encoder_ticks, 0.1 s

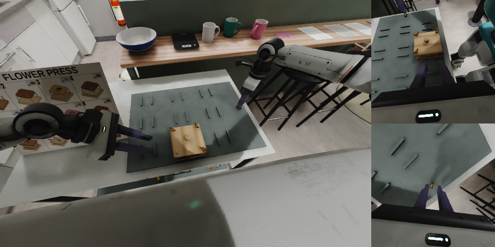R joints 79 56 -89 83 -95 81 -14, 507 -369 53, 0 0 -100, 66 -75 0, 28. L joints 73 65 -89 130 -84 48 -33, 335 86 119, 0 -65 -76, -100 -1 0, 38. Torso joints 373. Base. Head -10 57. Camera 138 -13 528, 53 -10 -84, -18 -98 0
2946,2686,1031,2996,963,2969,1894,28,2876,2793,1040,3525,1098,2595,1669,38,373,0,0,2048,1929,2701

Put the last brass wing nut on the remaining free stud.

2943,2685,1031,2996,961,2966,1896,28,2876,2792,1040,3525,1098,2595,1668,38,373,0,0,2048,1930,2700
